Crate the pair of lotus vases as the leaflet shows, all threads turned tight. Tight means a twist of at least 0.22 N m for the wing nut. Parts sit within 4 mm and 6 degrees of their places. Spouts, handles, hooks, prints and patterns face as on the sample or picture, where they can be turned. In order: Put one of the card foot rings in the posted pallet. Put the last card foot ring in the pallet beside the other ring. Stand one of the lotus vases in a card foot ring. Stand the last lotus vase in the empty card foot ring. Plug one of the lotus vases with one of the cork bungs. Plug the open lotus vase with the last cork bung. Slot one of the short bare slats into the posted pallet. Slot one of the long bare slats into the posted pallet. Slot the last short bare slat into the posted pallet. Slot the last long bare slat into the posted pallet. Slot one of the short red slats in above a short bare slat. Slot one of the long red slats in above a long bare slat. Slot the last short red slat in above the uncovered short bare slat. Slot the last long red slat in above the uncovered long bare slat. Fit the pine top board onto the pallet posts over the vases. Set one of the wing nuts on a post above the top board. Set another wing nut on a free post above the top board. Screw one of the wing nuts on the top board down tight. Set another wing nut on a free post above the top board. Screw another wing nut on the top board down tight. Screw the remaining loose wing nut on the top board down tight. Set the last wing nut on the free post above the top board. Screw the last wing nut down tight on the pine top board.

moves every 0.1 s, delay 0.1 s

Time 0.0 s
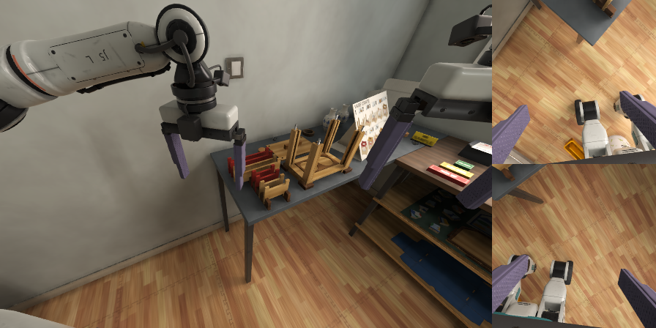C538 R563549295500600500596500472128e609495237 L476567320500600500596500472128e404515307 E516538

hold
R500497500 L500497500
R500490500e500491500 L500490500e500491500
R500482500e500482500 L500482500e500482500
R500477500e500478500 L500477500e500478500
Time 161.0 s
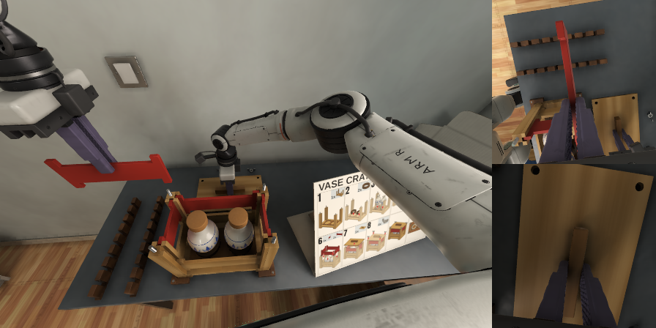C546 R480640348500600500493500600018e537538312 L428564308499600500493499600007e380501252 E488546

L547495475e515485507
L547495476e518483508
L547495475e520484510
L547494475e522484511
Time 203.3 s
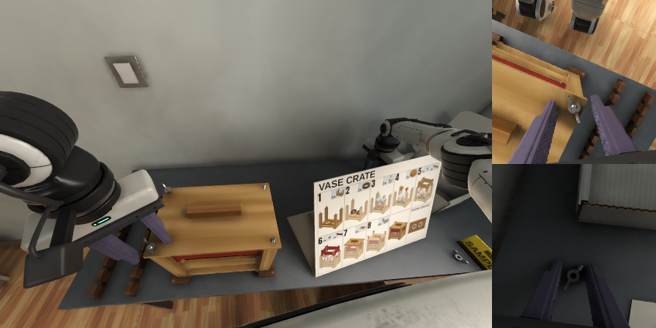C546 R637642371523597507527500404034e598550300 L449587277500600500418500442048e385492250 E488546

R500500500500500500466 L500500500500499500460
L500499500500499500460
L500499500500500500460
L500500500
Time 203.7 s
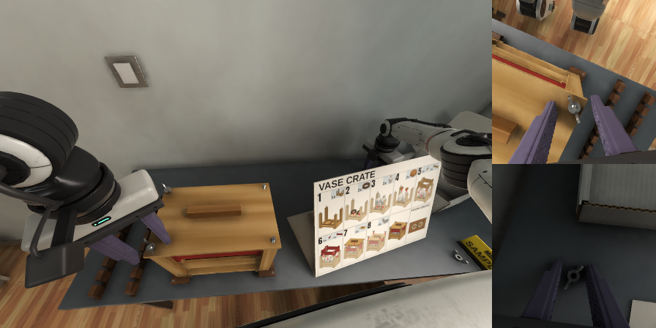C546 R636642371523597507527500404034e599550300 L449587277500600500419500442036e385492250 E488546

L500500500500500500464
L500500500
hold
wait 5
L500500500500503500500
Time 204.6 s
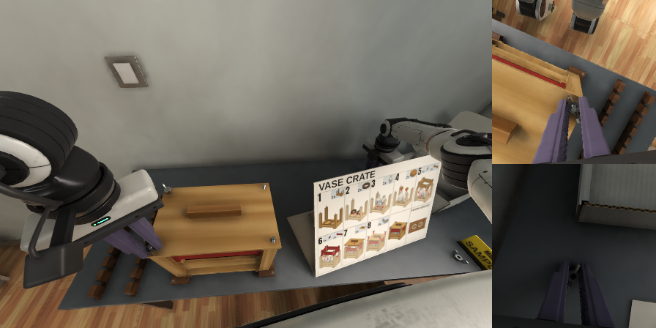C546 R636642371523597507527500404015e599550300 L449587277500600500419500442015e385492250 E488546

L500500500500520500500e499502501
L500500500500538500500
L500500500500546500500
L500500500500547500500
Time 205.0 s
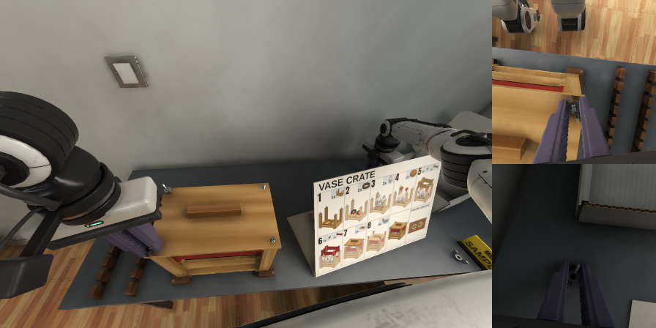C546 R637642371523597507527500404015e599550300 L449587277500600500401500486015e383495251 E488546

L500500500500547500500e496509503
L500500500500548500500
L500500500500548500500
L500500500500546500500e496508502
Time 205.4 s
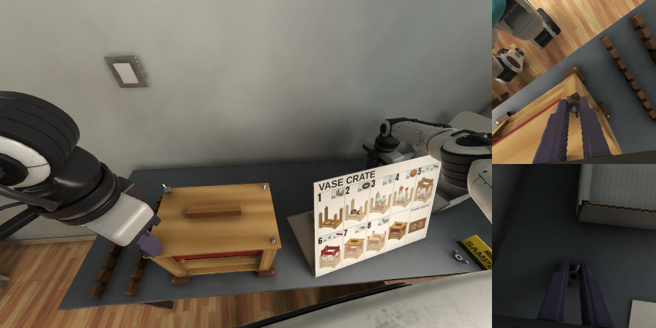C546 R636642371523597507527500404015e599550300 L449587277500600500416500555015e381500252 E488546

L500500500500539500500
L500500500500531500500
L500500500500518500500
L500500500500507500500
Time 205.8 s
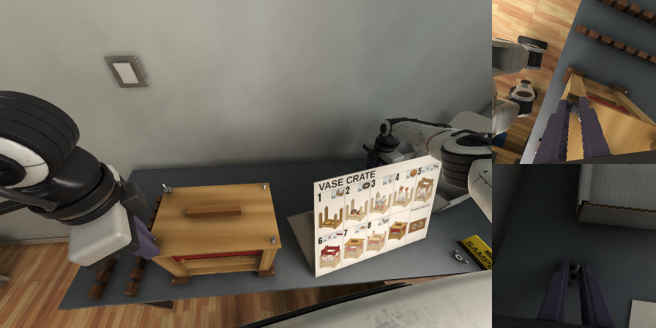C546 R636642371523597507527500404015e599550300 L449587277500600500447500585015e380502253 E488546

hold
hold
R500487500500499500500 L500500500500502500519
R500472500500497500500
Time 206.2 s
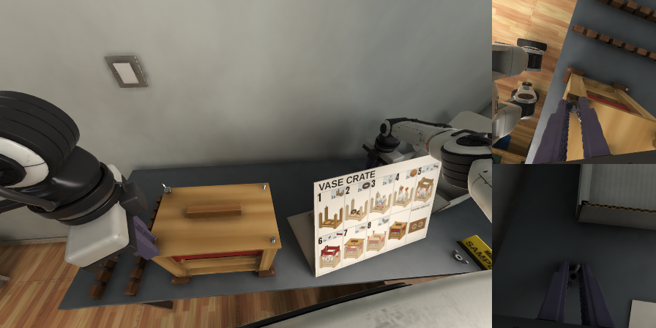C546 R636640371523597507528500404015e600548299 L449587277500600500448500586015e380502253 E488546

R500460500500492500500
R498454500500488500500
R495451499500485500500
R490452496499483500500e519472480 L500498500
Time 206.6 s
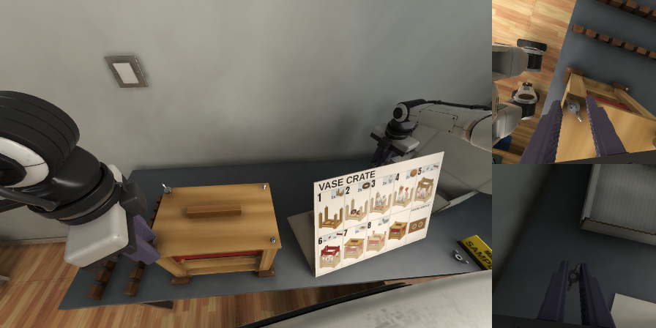C546 R636621371522597511544500410015e611535292 L449587277500600500449500586034e380502253 E488546

R479459491499482500500 L500488500
R468468487499482501500 L500477500500502500500
R460477483500483501500 L500472500500507500500
R455483481500484500500 L500474502500513500506e500492493
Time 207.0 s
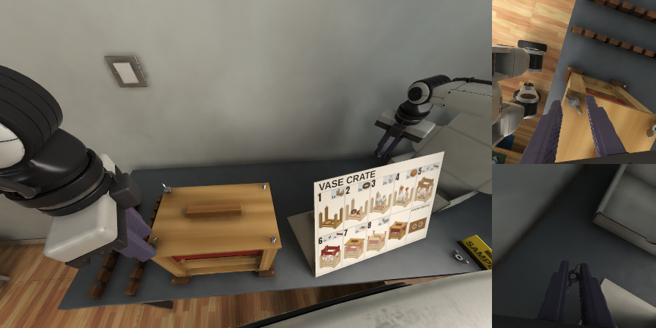C546 R623605366518597517566500425015e619528281 L449578277500600500454500589034e380500250 E488546

R453486480499484500500 L499482508500517500500e502495499
R452487480499484501500 L499490515500518500500
R452488480499484501500 L499496520500517500500
R452488480499484501500 L498499522500517500500
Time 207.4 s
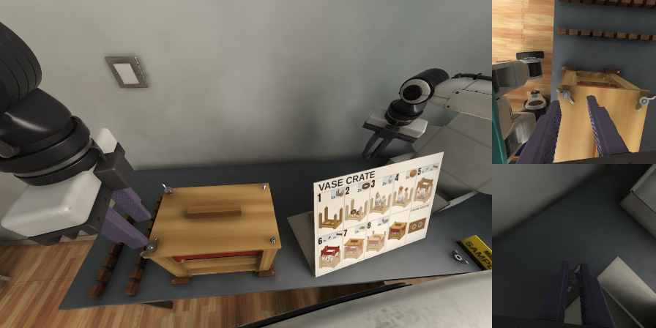C546 R602599357514597521583500444015e623528275 L449573283500600500478500598040e380500252 E488546

R452487480499484500500 L498500523500518500500
R452486480499484500500 L498499524500518500500
R452487479499484501500e497492503 L498499524500517501500
R452487479499484501500 L499500524501517500500
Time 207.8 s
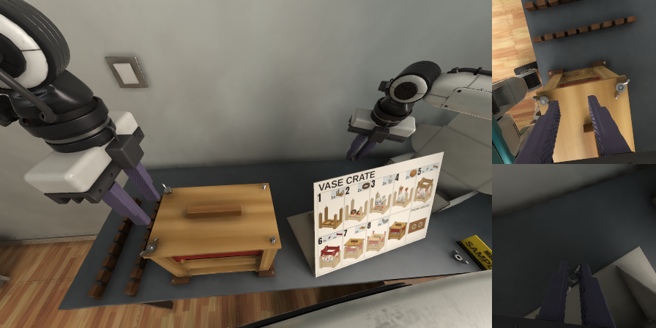C546 R581593348509597524594500465015e623526275 L448573293500600499505501600040e383502257 E488546

R452487479499484501500 L499499523501518500500
R452487479499483500500 L498499523501518500500e507501509
R453487480499484500500 L499499524501517500500
R453486480499484501500 L499500523500517500500
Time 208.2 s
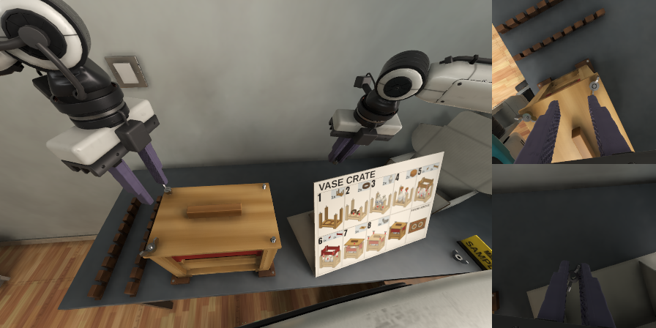C546 R560587339503597524599499489015e619521280 L447572304500600500531500595040e385504261 E488546

R452486479499484501500 L499504519500518500500
R452487479500484501500e481483517 L499508515501518500500
R453487479500484500500e480481517 L499514509501516500500
R453486479500484500500e477482518 L499520503500513500500
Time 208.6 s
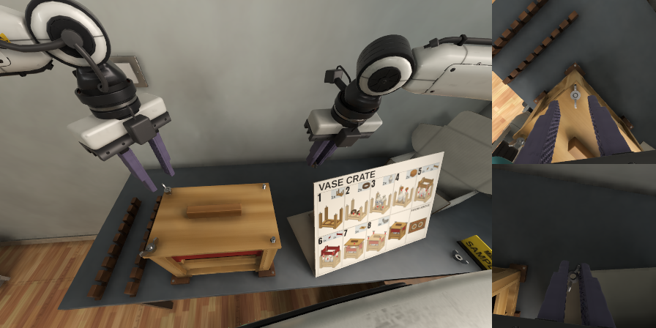C546 R539581330497597525599499514015e611514287 L447576310500600500555500583040e387508265 E488546

R453486479499484501500e474483518 L499521500500508500500
R453486479499484501500e472483517 L500518500
R453486479500484501500e470484517 L500510500501501500500
R455488480500484501500e469487516
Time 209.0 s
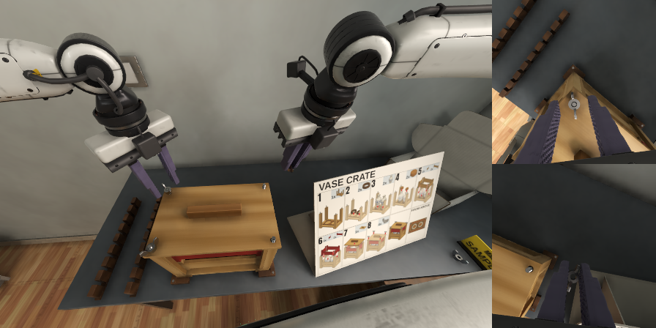C546 R518575321491597523593499538015e599507295 L447583310500600500562500579040e387511266 E488546

R464499484499485500500e476492513
R476511489499487500500
R488518495500491501500
R497518498500495501500 L501500500
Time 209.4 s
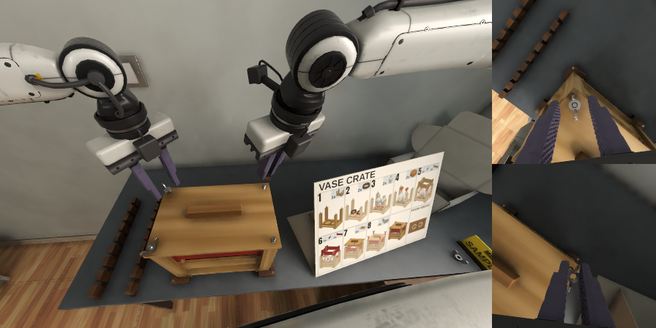C546 R507578316487597520584500555015e590506300 L447583310500600500562500579040e387511266 E488546

R500511500
hold
hold
hold
R500502500
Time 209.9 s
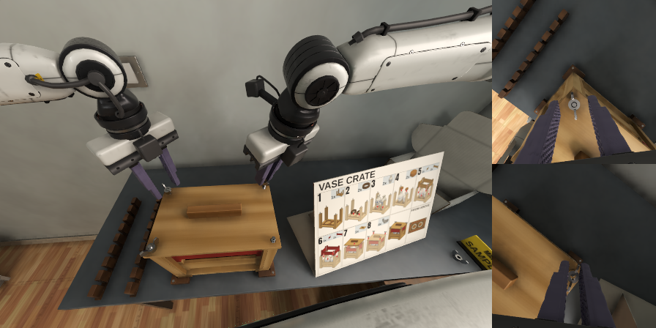C546 R507581316487597520583500556015e591507301 L447583310500600500562500579040e386511266 E488546

R499503501500501500500
R499504501500503500500
R500504500500506500500
R501503500500511500500
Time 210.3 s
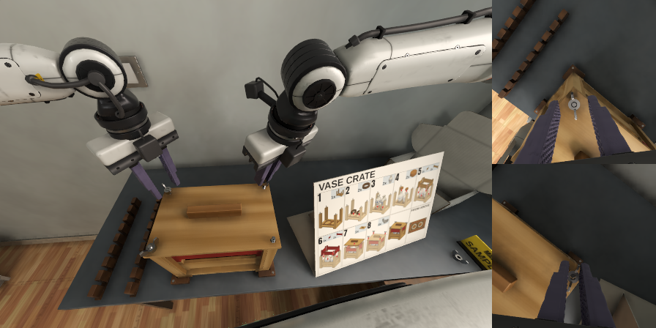C546 R506582316487597520585500553015e590508301 L447583310500600500562500579040e386511266 E488546

R501502501500516500500
R501503501500518500500
R501503500500518500500
R501505500500518500500e490494502
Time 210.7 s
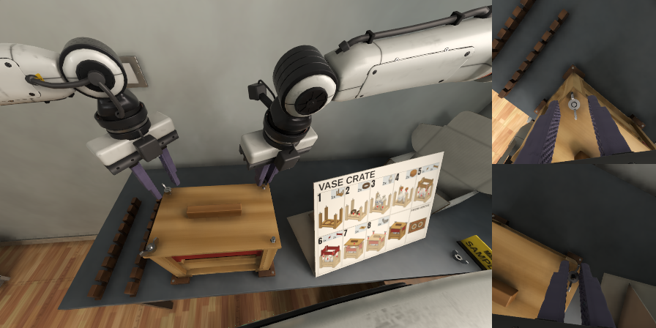C546 R507583316493597523595500532015e586506303 L447583310500600500562500579040e386511266 E488546

R501506500500518500500e489494502
R501504500500516500500e491496502
R501504500500515500500
R501503500500516501500
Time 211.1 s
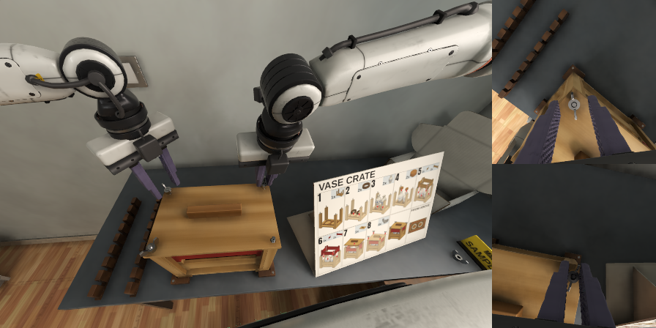C546 R508585316499597524600500506015e581504304 L447583310500600500562500579040e386511266 E488546

R501501500500517500500
R501501500500517500500
R501501500500516500500
R500501500500511500500
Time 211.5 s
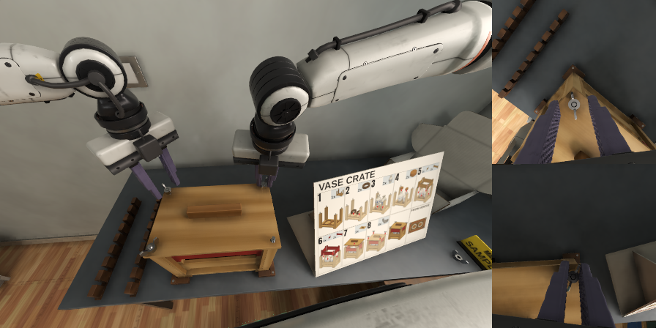C546 R508585316505597524598500481015e578503304 L447583310500600500562500579040e386511266 E488546

hold
hold
R499501500500499500525
hold
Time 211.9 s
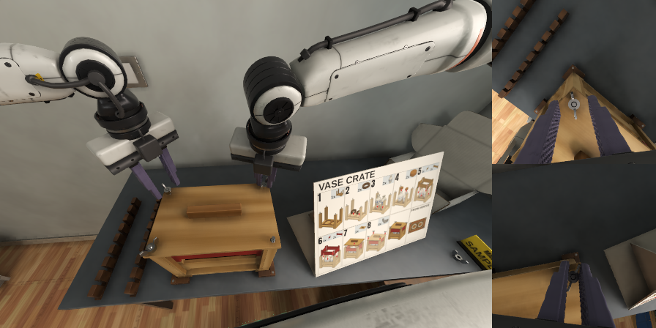C546 R508585316507597523597499474015e577503305 L447583310500600500562500579040e386511266 E488546

hold
hold
hold
hold
R500499499499500501500
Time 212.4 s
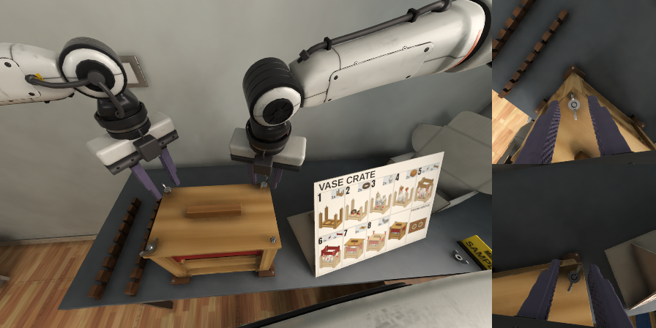C546 R508585316507597523597500475040e577503305 L447583310500600500562500579040e386511266 E488546

R500496496493500502500
R499493493489500503500
R499495495492500502500
R499498498497500501500
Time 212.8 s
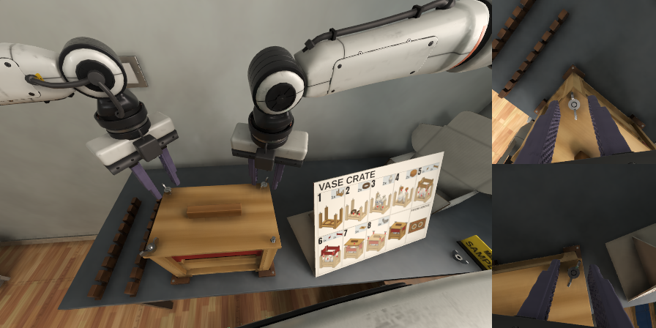C546 R508583314503599513597500474040e580504304 L447583310500600500562500579040e386511266 E488546

hold
hold
R500500501493500502500
R502500503488500503500
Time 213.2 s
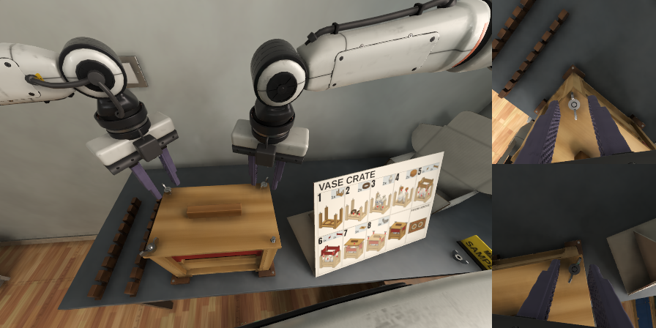C546 R508583314503599511597500475040e581506305 L447583310500600500562500579040e386511266 E488546

R511501513491498502500e513507498
R520501520497496500500e517505495
R525500511500495500500
R525500496500495500500
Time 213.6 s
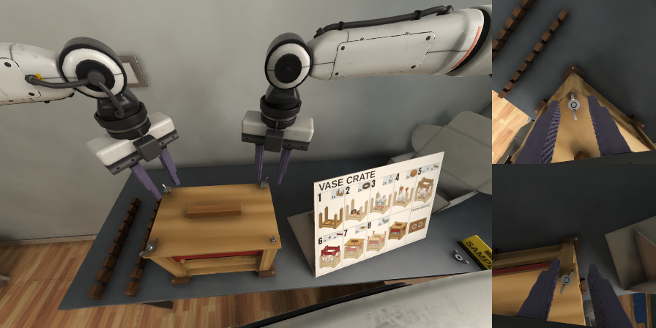C546 R514583320500600500598500478040e588509303 L447583310500600500562500579040e387511266 E488546

R517500480500496500500
R506500469500496499500 L500500500
R491500468500495499500
R480500475500494500500
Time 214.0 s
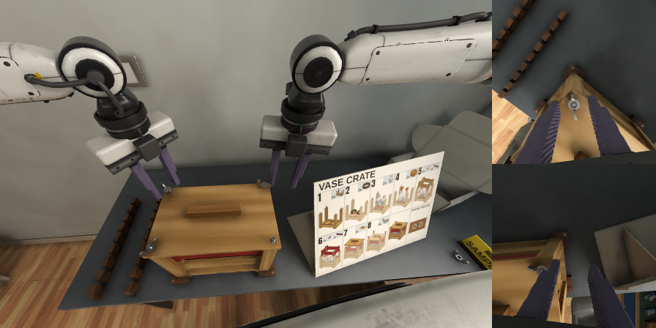C546 R519583310500600500599500485040e592509300 L447583310500600500562500579040e386511266 E488546

R475500494500495500500e477492509
R476500512499495500500
R485500527499495500500
R497500535500495501500
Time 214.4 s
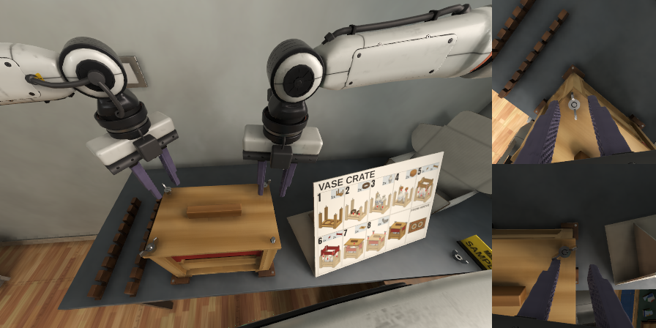C546 R509584310501600500600499493040e583508305 L447583310500600500562500579040e387511266 E488546

R511500532501496501500
R522501521501496500500
R526501501500495500500
R523501484500495500500
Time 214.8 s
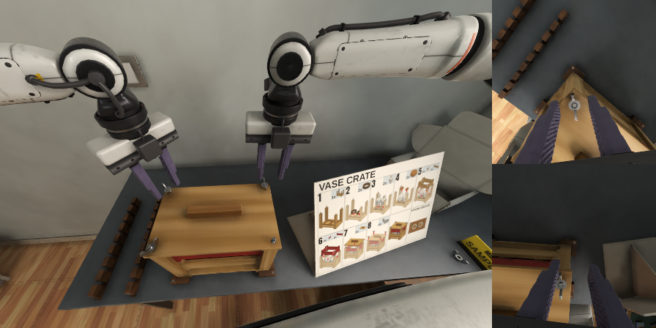C546 R515584321500600500600500500041e590511303 L447583310500600500562500579040e387511266 E488546

R512500472501495499500e514496491
R499500467500495499500e503492496
R486500473499495499500
R476500487499495500500
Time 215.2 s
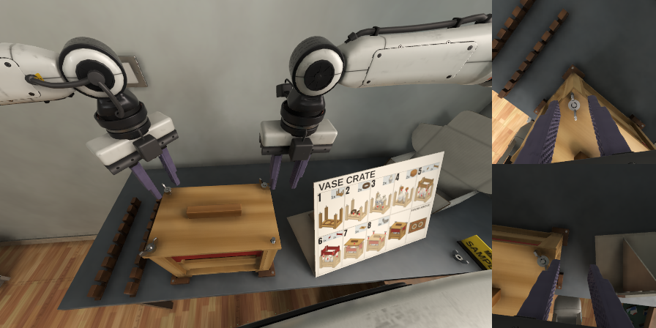C546 R518584310500600501600500507040e591509301 L447583310500600500562500579040e386511266 E488546

R474500506499495500500
R478500523500495500500
R490500533500496501500
R504500535500496501500
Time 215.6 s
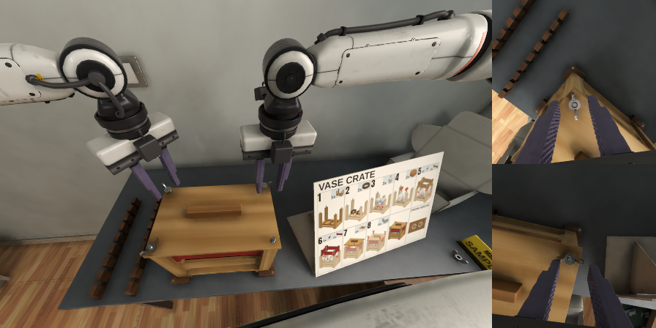C546 R509584314501600500599499515040e583510306 L447583310500600500562500579040e387511266 E488546

R518501523500495500500
R525501508501495500500e522502491
R525500489501495500500e524499488
R519500475500496500500
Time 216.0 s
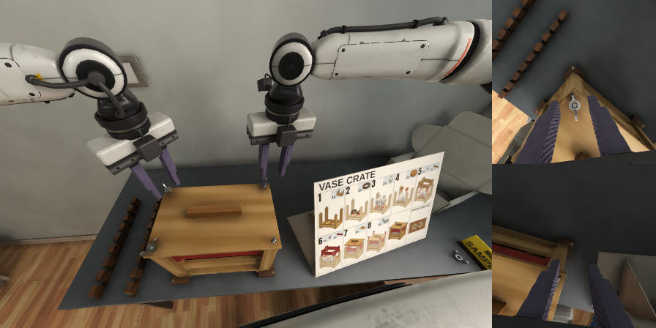C546 R516584322500600500598500522040e591511302 L447583310500600500562500579040e387511266 E488546

R505500468500495500500
R493500469500495499500
R480500483500495499500
R473500500499495500500
